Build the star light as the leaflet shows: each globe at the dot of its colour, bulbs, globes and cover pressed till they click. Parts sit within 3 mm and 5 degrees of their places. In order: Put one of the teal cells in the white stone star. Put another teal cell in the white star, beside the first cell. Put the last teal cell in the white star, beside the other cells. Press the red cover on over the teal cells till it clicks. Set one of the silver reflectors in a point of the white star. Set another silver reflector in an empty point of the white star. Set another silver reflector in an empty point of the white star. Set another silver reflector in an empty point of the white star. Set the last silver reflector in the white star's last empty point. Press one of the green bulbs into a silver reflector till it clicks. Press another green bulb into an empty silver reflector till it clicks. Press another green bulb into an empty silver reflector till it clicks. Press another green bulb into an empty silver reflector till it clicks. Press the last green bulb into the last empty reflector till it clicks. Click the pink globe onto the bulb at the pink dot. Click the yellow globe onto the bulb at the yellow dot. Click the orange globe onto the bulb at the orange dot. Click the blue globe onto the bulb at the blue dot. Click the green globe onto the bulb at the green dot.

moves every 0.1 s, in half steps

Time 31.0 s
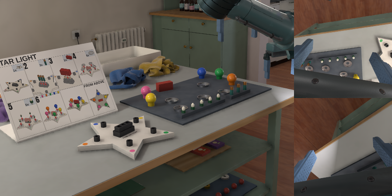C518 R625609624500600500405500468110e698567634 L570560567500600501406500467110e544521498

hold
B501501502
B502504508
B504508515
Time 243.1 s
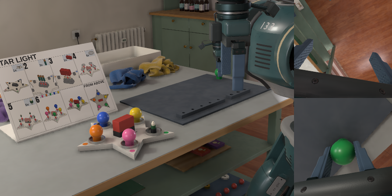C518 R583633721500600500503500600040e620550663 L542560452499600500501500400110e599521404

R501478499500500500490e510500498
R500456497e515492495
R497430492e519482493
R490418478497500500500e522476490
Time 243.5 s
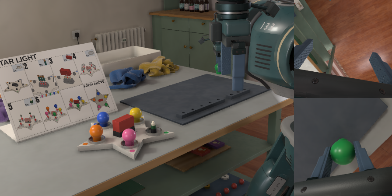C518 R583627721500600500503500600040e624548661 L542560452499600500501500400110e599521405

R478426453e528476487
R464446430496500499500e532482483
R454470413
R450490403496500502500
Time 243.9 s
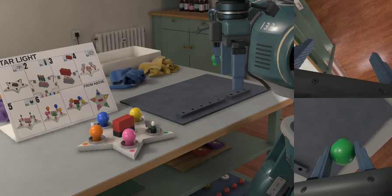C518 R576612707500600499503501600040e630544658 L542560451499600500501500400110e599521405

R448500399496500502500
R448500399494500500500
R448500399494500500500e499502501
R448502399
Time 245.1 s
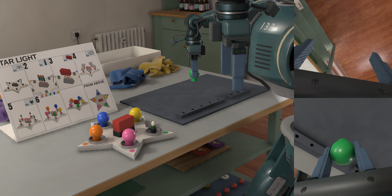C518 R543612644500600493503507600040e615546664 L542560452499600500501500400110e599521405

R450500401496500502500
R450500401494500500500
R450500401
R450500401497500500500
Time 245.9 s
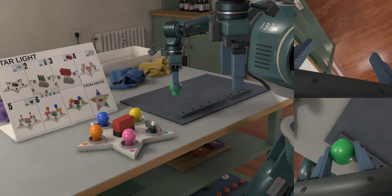C518 R521612602499599488503512599040e573560663 L542560452499600500501500400110e599521405

R451500402497500500500e396532452
R450500401497500500500e398528443
R450500401496500502500e406522437
R448500402496500502500e414516434
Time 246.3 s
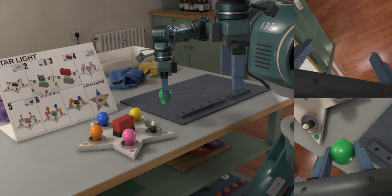C518 R510612581499599486503514599040e551566651 L542560452499600500501500400110e599521404

R453504409
R458508419497500500500
R469512439
R480516460
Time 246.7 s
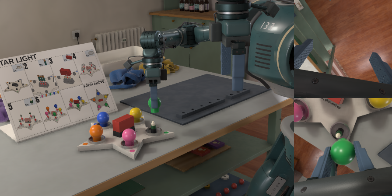C518 R501613564500599485503515599040e537569637 L542560451499600500501500400110e599521404

R490518481499500501500
R497516494
R500512500
R500508500
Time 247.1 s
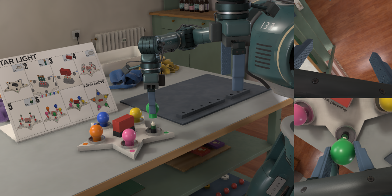C518 R500617561499599484503516599040e536570635 L542560452499600500501500400110e599521404

hold
hold
hold
R499518501
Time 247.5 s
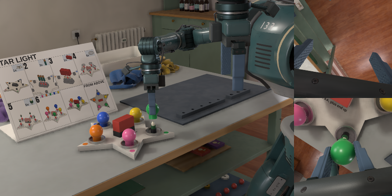C518 R500617561499599484503516599040e536571635 L542560452499600500501500400110e599521404

R499534501
R499538501
R500528500
R503520500
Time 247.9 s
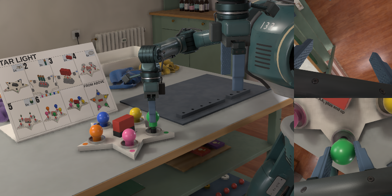C518 R500625561499599484503516599040e537574635 L542560452499600500501500400110e599521404

R500512500
R500508500
R500506500
R501504499
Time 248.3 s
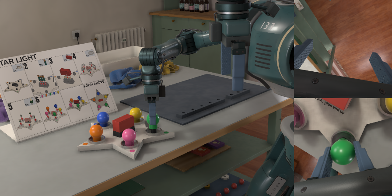C518 R500626561499599484503516599040e537574635 L542560451499600500501500400110e599521404

R500502497
R498502496
R498502496
R500502497503500500500
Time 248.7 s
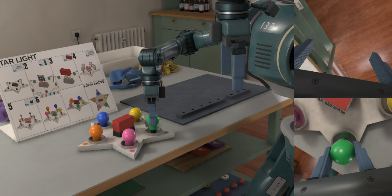C518 R500627561499599485503515599040e537575635 L542560452499600500501500400110e599521404

R501504499507500501500
R501506499516500501500
R499508499524500500500
R499510499521500500500
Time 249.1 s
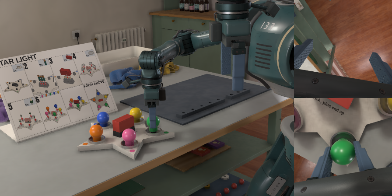C518 R499628560499600497503503600040e534574630 L542560452499600500501500400110e599521404

R499512499514500499500
R501518501
R500522500
R501528501
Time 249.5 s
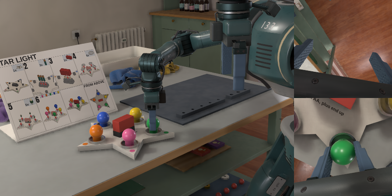C518 R499629560499600501503499600040e532574627 L542560451499600500501500400110e599521404

R501530501
R501522501
R501508501
R501500501
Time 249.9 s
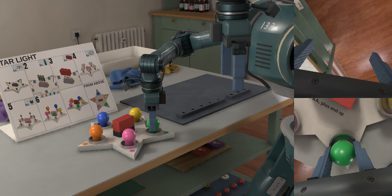C518 R500630560499600501503499600040e532574627 L542560451499600500501500400110e599521404

R500492500
hold
R500490500
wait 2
R500492500500500500516
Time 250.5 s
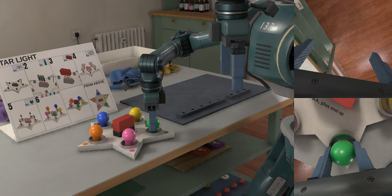C518 R500630560500600501503499600040e532574627 L542560452499600500501500400110e599521404

hold
hold
hold
R501500501
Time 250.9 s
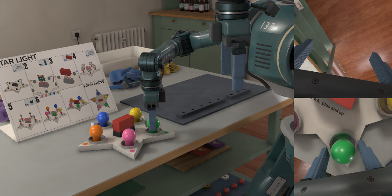C518 R499629560500600501503499600056e532574627 L542560452499600500501500400110e599521404

R503484500
R500462500
R499440499
R501424501
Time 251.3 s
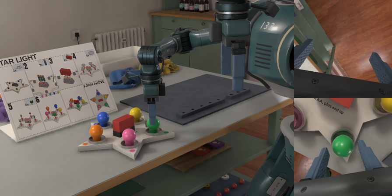C518 R500623560500600501503499600056e531571628 L542560452499600500501500400110e599521404

R509412502
R522408506
R542418513e507456522
R560434520e516446533
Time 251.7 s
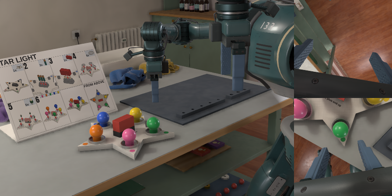C518 R504603562499600501503499600056e531562630 L542560451499600500501500400110e599521404

R572456522e522454539
R570472520
R556486515
R536492511
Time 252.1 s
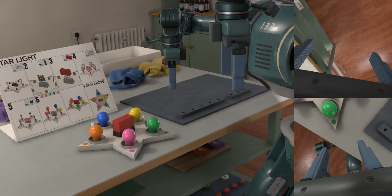C518 R517596565499600501503499600056e535556637 L542560452499600500501500400110e599521405

R522498506
R512498505
R504500501
hold
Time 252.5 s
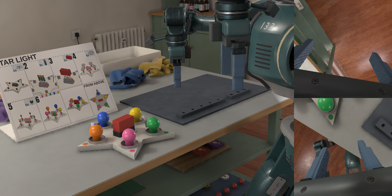C518 R521595567500600501503499600056e536555638 L542560452499600500501500400110e599521405

hold
R500500500
hold
hold
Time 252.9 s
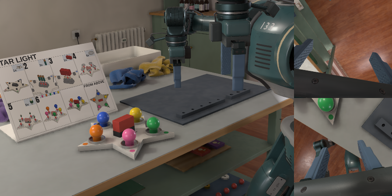C518 R521595567500600501503499600056e536555638 L542560452499600500501500400110e599521405

hold
hold
hold
hold
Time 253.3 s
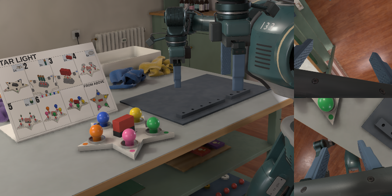C518 R521595567500600501503499600056e536555638 L542560452499600500501500400110e599521405

done
